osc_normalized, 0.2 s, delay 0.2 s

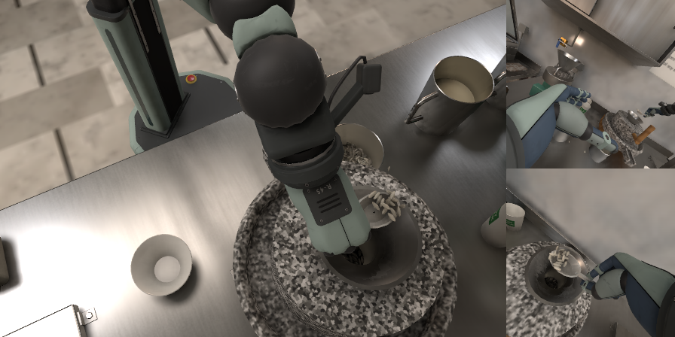R 581 -570 349, 9 16 -98, 67 -74 -6, 0, tips 14 37 103, 15 45 106, 5 38 53, -8 28 53. L 556 72 417, -16 -98 -12, -99 16 0, 81, tips 13 10 103, 18 -89 104, 3 -89 105, -11 -90 102. Camera 535 -717 768, -15 40 -91, 94 33 -1

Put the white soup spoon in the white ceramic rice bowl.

[-0.004, -0.041, -0.013, 0.000, 0.000, 0.000, 0.99, 0.000, 0.000, 0.000, 0.000, 0.000, 0.000, 0.000, 0.000, 0.000, 0.000, 0.000, 0.000, -0.001, -0.002, 0.000, 0.000, 0.000, 0.000, -1.00, 0.000, 0.000, 0.000, 0.000, 0.000, 0.000, 0.000, 0.000, 0.000, 0.000, 0.000, 0.000]
